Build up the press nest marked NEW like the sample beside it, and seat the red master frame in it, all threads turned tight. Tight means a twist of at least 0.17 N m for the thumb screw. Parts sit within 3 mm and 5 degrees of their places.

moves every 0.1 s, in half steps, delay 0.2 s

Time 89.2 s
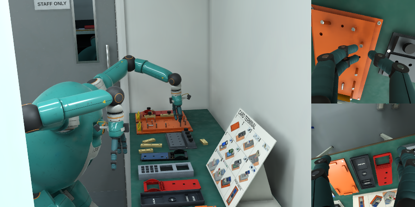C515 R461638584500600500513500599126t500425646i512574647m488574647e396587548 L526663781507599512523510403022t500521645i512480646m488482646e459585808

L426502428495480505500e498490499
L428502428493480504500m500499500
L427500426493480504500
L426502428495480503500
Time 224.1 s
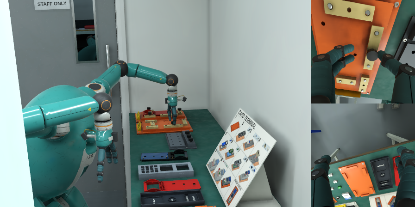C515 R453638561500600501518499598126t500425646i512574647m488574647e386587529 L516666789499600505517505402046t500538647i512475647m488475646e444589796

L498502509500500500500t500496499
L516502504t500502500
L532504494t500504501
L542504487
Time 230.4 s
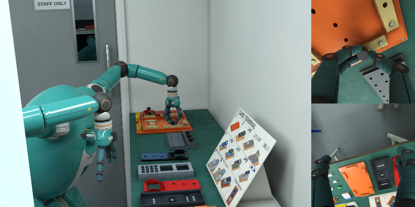C515 R453638562500600500518500598126t500425646i512574647m488574647e386587529 L520667785500600500585500447012t500517645i512490646m488486646e448591795

L495498497500566502500
L495498497500564500500
L493500498500548500500
L493500498500532502500
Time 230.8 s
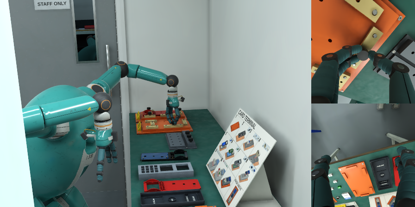C515 R453638562500600500518500598126t500425646i512574647m488574647e386587529 L520667785500600500550500414012t500517645i512490646m488486646e448591795

L500500500500500500500
hold
hold
Li500517492m500521490
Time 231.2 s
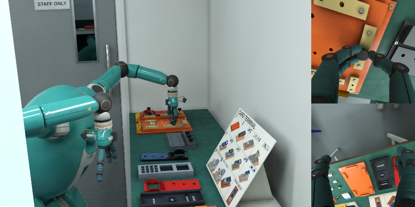C515 R453638562500600500518500598126t500425646i512574647m488574647e386587529 L520667785500600500531500405012t500517645i512490646m488486646e448591795

hold
Li500516493m500520491
L498498500t500487495i500508497m500510496
Lt500501500i500500501m500500501
Lt500502500i500499500m500498500
Lt500503500i500497500m500497500
Lt500503499i500496499m500496499
Lt500505500i500490500m500493500
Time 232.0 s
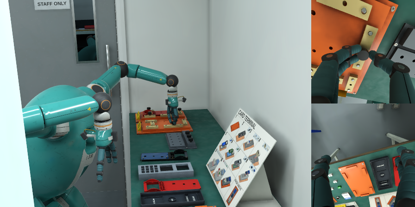C515 R453638562500600500518500598126t500425646i512574647m488574647e386587529 L520667785501600500534500406016t500520645i512488647m488485647e448591795

Lt500505500i500489500
Lt500502501
Li500496500
hold
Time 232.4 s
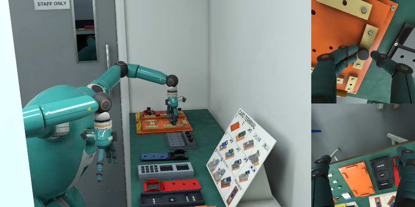C515 R453638562500600500518500598126t500425646i512574647m488574647e386587529 L520667785501600500533500406027t500524645i512481646m488479646e448591795

L500490500t500499500
L502474500500498500500
L505470488500490500500
L512478472500478500500t500501500i500499500m500498500
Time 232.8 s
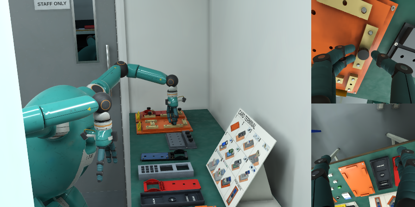C515 R453638562500600500518500598126t500425646i512574647m488574647e386587529 L520666785501600500533500406031t500524645i512477646m488477647e448591795

L520488456500464500500t500502500
L526496442500452500500
L528500431500444500500i500499500
L529500429498440500500
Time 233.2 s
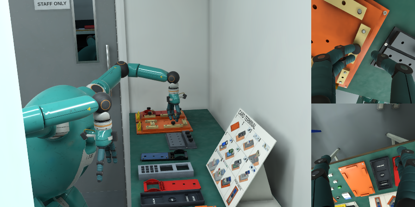C515 R453638562500600500518500598126t500425646i512574647m488574647e386587529 L522661779501600500548500412032t500525645i512476646m488476647e450592794

L531500428498440500500
L531500428500440500500
L529500429500442500500
L528500433498444500500
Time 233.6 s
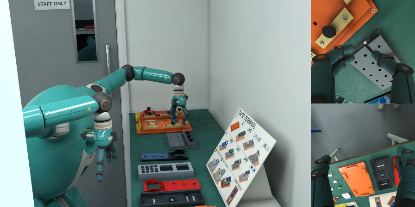C515 R453638562500600500518500598126t500425646i512574647m488574647e386587529 L529661764501600500580500440034t500526645i512475646m488475647e459597791

L524502442498452500500e540512471
L519502454500460500500e531506478
L513508470500474500500e521506484
L507518486500486500500
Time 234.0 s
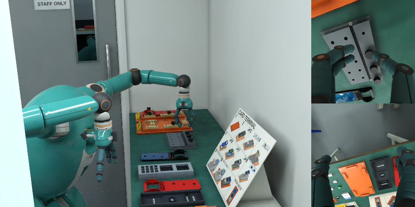C515 R453638562500600500518500598126t500425646i512574647m488574647e386587529 L535661748500600500598500480034t500526645i512475646m488475647e471601784

L503516495
hold
hold
hold
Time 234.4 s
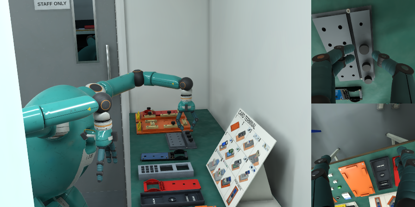C515 R453638562500600500518500598126t500425646i512574647m488574647e386587529 L537664745500600501599500490034t500526645i512475646m488475647e472602783

hold
L502512500498500500500
L503524497498498500500
L501528498
L502524500
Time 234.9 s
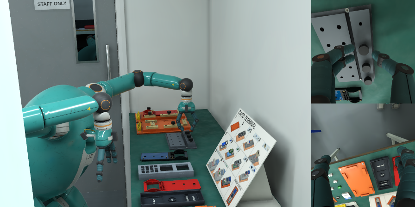C515 R453638562500600500518500598126t500425646i512574647m488574647e386587529 L537666745500600500599500490034t500526645i512475646m488475647e473603783

L500514500
hold
hold
hold
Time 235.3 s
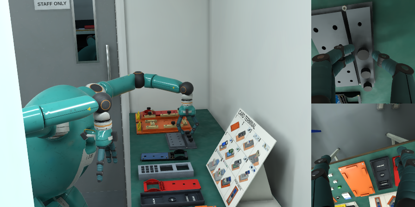C515 R453638562500600500518500598126t500425646i512574647m488574647e386587529 L537670745500600500600500490034t500526645i512475646m488475647e473605783

Lt500495500i500504500m500505500
hold
Li500504500m500505500
Lt500495500i500504500m500505500
Lt500495500i500504500m500505500
Li500504500m500505500
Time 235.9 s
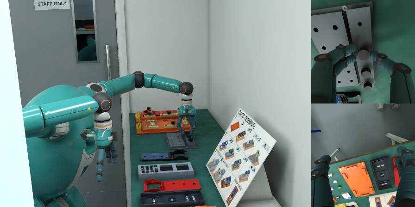C515 R453638562500600500518500598126t500425646i512574647m488574647e386587529 L537670745500600500600500490025t500521645i512479646m488480647e473604783

Lt500498500i500504500m500505500
Lt500501500i500504500m500505500
Li500504500m500500499
Lt500496499i500501500m500502499
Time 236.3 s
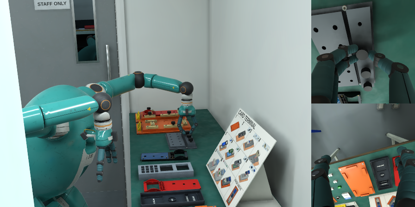C515 R453638562500600500518500598126t500425646i512574647m488574647e386587529 L537670745500600500600500490018t500518646i512483646m488484647e473604783

Lt500491497i500502499m500504498
Lt500488496i500504498m500507498
L500490500t500492497m500506498
L500474500
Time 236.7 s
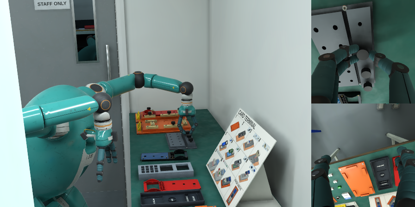C515 R453638562500600500518500598126t500425646i512574647m488574647e386587529 L537670745500600500600500490017t500518646i512484647m488485646e473604783

L500454502500498500500
L500440508500492502500
L501446518500480502500
L502468531500466500500
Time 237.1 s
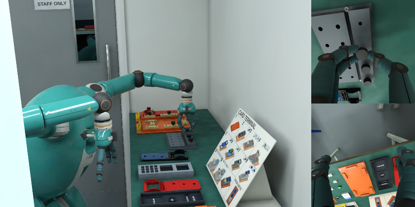C515 R453638562500600500518500598126t500425646i512574647m488574647e386587529 L537664745500600500600500491015t500517645i512484646m488485646e473603783

L500488541500452502500
L498498550500444502500
L499500554500440500500
L499502554500438500500
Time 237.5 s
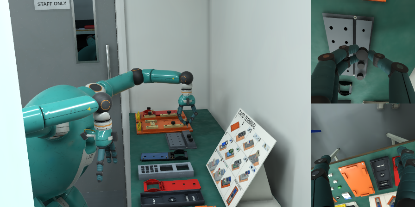C515 R453638562500600500518500598126t500425646i512574647m488574647e386587529 L537657751499600500599501515015t500517645i512484646m488485646e471600784

L499500554500438502500
L497500554500438502500
L498500556500438500500
L500500556500438500500
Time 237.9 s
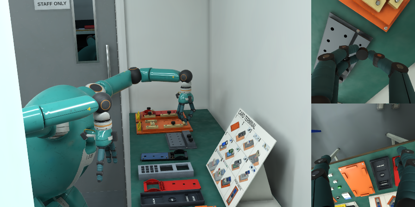C515 R453638562500600500518500598126t500425646i512574647m488574647e386587529 L537657763499600499582501557015t500517645i512484646m488485646e467599787

L499500554498438500500
L499500554498438500500
L499500554500438500500
L499500554500438500500e493494504
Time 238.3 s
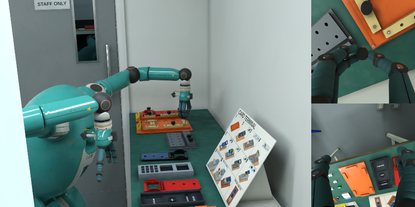C515 R453638562500600500518500598126t500425646i512574647m488574647e386587529 L537657775499600498547502588015t500517645i512484646m488485646e464598789

L499500554500438500500e492490502
L499500554500438500500
L499500552500440500500
L498500550498444500500
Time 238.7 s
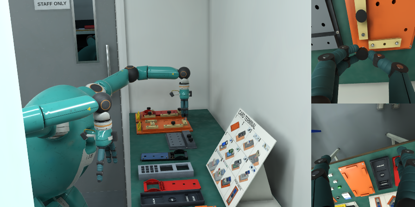C515 R453638562500600500518500598126t500425646i512574647m488574647e386587529 L537657787500600498502502600015t500517645i512484646m488485646e462597790

L499504544498450500500
L500510533500462500500
L501516520502476500500
L501522510500488500500
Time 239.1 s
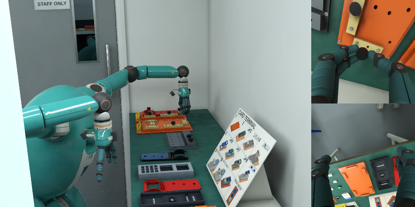C515 R453638562500600500518500598126t500425646i512574647m488574647e386587529 L536657797501600497461503592015t500517645i512484646m488485646e462597790

L499520504500496500500
hold
L500502500
L500500498500500500500
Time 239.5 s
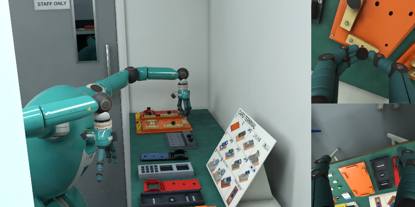C515 R453638562500600500518500598126t500425646i512574647m488574647e386587529 L536661800502600497450503587015t500517645i512484646m488485646e462599790

hold
hold
L500506502498500499500
L502510501495500497500
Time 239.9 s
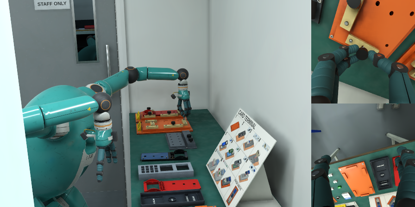C515 R453638562500600500518500598126t500425646i512574647m488574647e386587529 L536661800502600497450503587015t500517645i512484646m488485646e462599790

L502512500
L502510500
L502510500
L500512500
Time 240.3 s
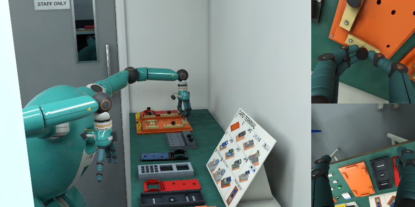C515 R453638562500600500518500598126t500425646i512574647m488574647e386587529 L537663800503600495450506586015t500517645i512484646m488485646e462599790

L500514500
L500512502
L500512500505500503500i500506498
L500510498510508506500
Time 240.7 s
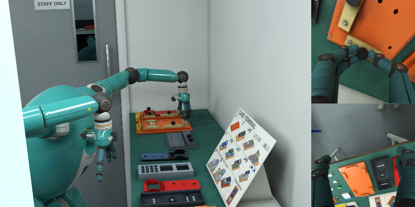C515 R453638562500600500518500598126t500425646i512574647m488574647e386587529 L537665800503600495450506586015t500517645i512484646m488485646e462600790

L502506500507548504500
L502506500504592501500t500492497i500507497m500506498
L502506501502614500500t500490496m500507498
L502506501500618500500
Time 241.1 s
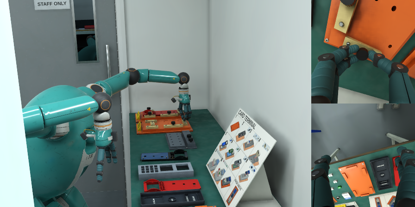C515 R453638562500600500518500598126t500425646i512574647m488574647e386587529 L537667800500600499463501593015t500517645i512484646m488486646e464601789

L502506501500618500500i500507498
L502506500502620500500t500490497
L502506500502620500500
L502506500502618500500
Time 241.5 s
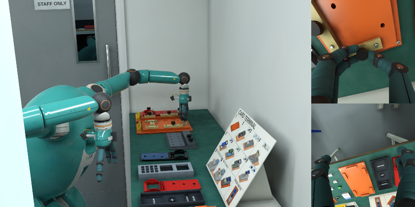C515 R453638562500600500518499598126t500425646i512574647m488574647e386587529 L537667800500600499554500584014t500516645i512484645m488486646e464602789

L502506500502618500500e503498497
L502506500500620500500
L502506500500620500500
L501506498500618500500
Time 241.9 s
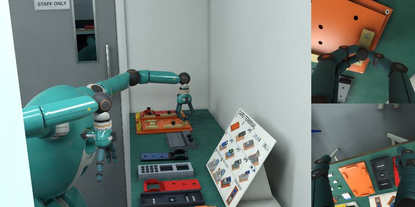C515 R453638562500600500518500598126t500425646i512574647m488574647e386587529 L538667800500600500597500523014t500516645i512484646m488486646e464602789

L500506498501618498500
L500506498500620498500
L500506500500620500500
L500506500500610500500
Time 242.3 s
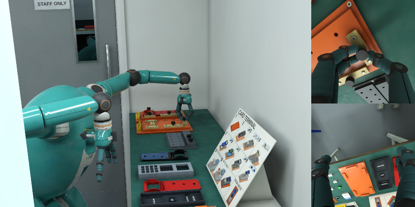C515 R453638562500600500518499598126t500425646i512574647m488574647e386587529 L537667799500600500573500432014t500516645i512484646m488485646e464603789

L502506500500570500500
L502506500500528500500
hold
hold
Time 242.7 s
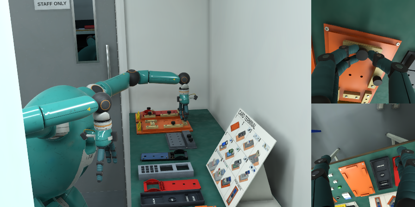C515 R453638562500600500518499598126t500425646i512574647m488574647e386587529 L537667799500600500520500402014t500516645i512484646m488485646e464603789

L502504500t500493497i500506498m500506498
L500502500t500498499i500502499m500502499
L499500502t500501500i500499500m500499500
L496498509t500502500i500498500m500498500
L491498531506500500500t500503500i500496500m500496500
L486498549511500501500t500503499i500495500m500495500
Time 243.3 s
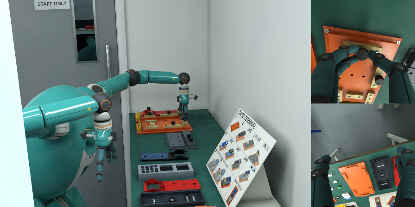C515 R453638562500600500518500598126t500425646i512574647m488574647e386587529 L537667799500600500518500402016t500518645i512484646m488485646e463603790

L472498542509500502500t500503499i500494501m500492501
L458502529t500495498i500495501
L459502525t500489497
L472502521t500487497i500498500m500497500
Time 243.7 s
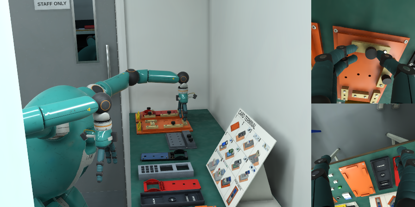C515 R453638561500600501518499598126t500425646i512574647m488574647e386587529 L535666804500600504517504401039t500536647i512479646m488480646e462602791

L496502509t500496499
L515504502t500500501i500499500
L533504494
L543504489e542518477
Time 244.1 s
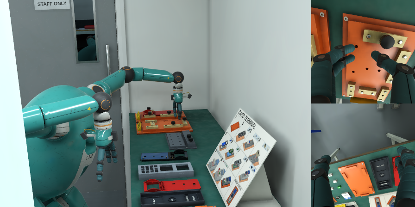C515 R453638562500600500518500598126t500425646i512574647m488574647e386587529 L529666809499600505517505402032t500524644i512476646m488475647e456599793

L552502487t500503501
L558500483t500509502
L548504477t500515504
L531502476t500518504
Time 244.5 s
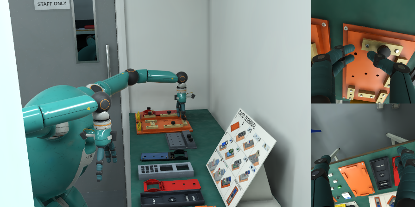C515 R452638562501600500518500598126t500425646i512574647m488574647e386587529 L535666809499600506517506402023t500515643i512475646m488475647e464603789

L505500486t500515503
L485498498t500502500
L468500506t500496499
L457500511
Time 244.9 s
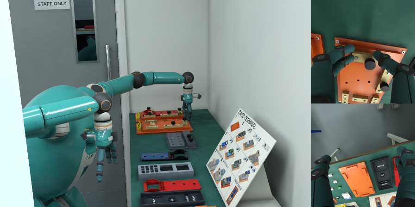C515 R453638561500600500518500598126t500425646i512574647m488574647e386587529 L542666805499600505517505402038t500530646i512475646m488475647e470605785

L450500513t500494499
L444498516t500489499
L454500522t500484498
L472500521t500484497
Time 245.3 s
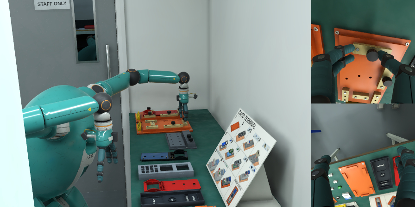C515 R453638561500600501518499598126t500425646i512574647m488574647e386587529 L534666805500600504517504402045t500538647i512475646m488475647e459600792

L498504509500500500500t500496499
L517504502t500502500
L532504494t500504501
L543502489
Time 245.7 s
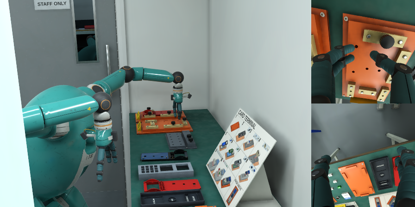C515 R453638562500600500518500598126t500425646i512574647m488574647e386587529 L529666809499600505518505402030t500522644i512475646m488475647e456598793

L552502487t500504501
L558502483t500509502
L548502477t500515504
L531502476t500518505
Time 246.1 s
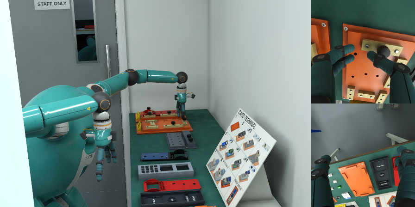C515 R452638562501600500518500598126t500425646i512574647m488574647e386587529 L535666809499600506518506402023t500515642i512475646m488475647e463603790

L505500486t500514503
L483498498t500501500
L467498508t500496499
L458498513
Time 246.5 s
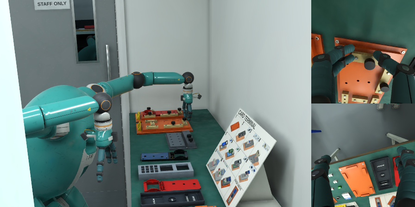C515 R453638561500600500518500598126t500425646i512574647m488574647e386587529 L542666805499600505517505402038t500531646i512475646m488475647e470605785

L450500513t500494499
L444500516t500489498
L454500522t500484498
L472500520t500483497
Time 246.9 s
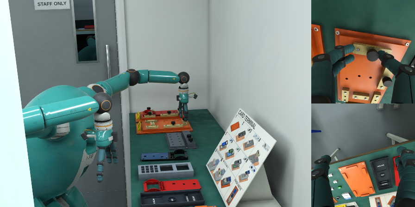C515 R453638561500600501518499598126t500425646i512574647m488574647e386587529 L535666805500600505517504402046t500538647i512475646m488475647e462602791

L487502507t500495499
Lt500502500
Lt500504501
hold
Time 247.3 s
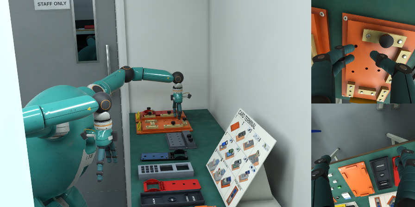C515 R453638562500600500518500598126t500425646i512574647m488574647e386587529 L528666808500600505518505402029t500522644i512475646m488475647e455598794

L502500500
L510500499t500501500
L521502501
L533504494
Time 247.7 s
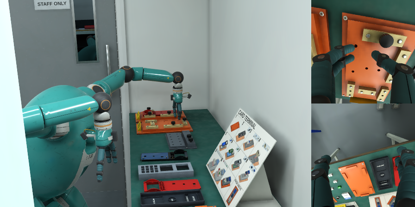C515 R453638562500600500518500598126t500425646i512574647m488574647e386587529 L529666808499600505518505402033t500525645i512475646m488475647e456599793

L542504487
L552502487t500503501
L558502483498500499500t500509503
L548504477t500514504
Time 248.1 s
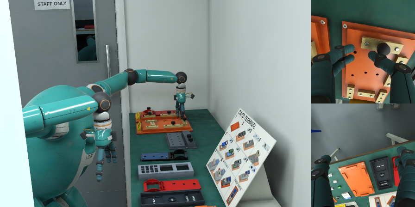C515 R452638562501600500518500598126t500425646i512574647m488574647e387587529 L534666809499600506518506402024t500516642i512475646m488475647e461602791

L531502478t500518505
L505498486t500515503
L483498496t500502500
L467500506t500496499
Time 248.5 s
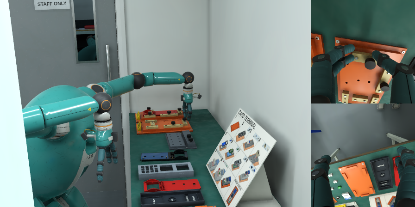C515 R453638561500600500518500598126t500425646i512574647m488574647e386587529 L542666804499600505517505402038t500530646i512475646m488475647e470606785

L458500513
L452500512t500494499
L446500516t500489498
L456500522t500485498
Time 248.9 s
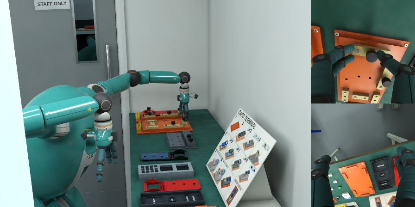C515 R453638561500600501518499598126t500425646i512574647m488574647e386587529 L537666804500600504517504402044t500536647i512475646m488475647e464603789

L474500519t500485498
L496502509t500496499
L515502502t500502500
L533504494
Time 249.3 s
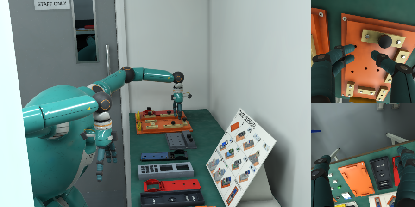C515 R453638562500600500518500598126t500425646i512574647m488574647e386587529 L528666808499600505518505402030t500523645i512475646m488475647e456599793

L543504489t500503501
L551502489
L556502486t500509503
L548504479t500515504
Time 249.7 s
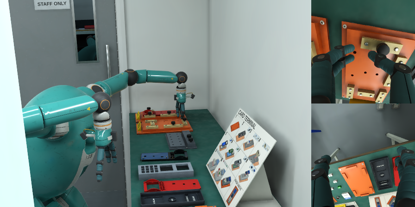C515 R452638562501600500518500598126t500425646i512574647m488574647e386587529 L535666809499600505518506402023t500515642i512475646m488475647e464604790

L531502478t500518504
L505498486t500513503
L483498496t500501500
L467500506t500496499
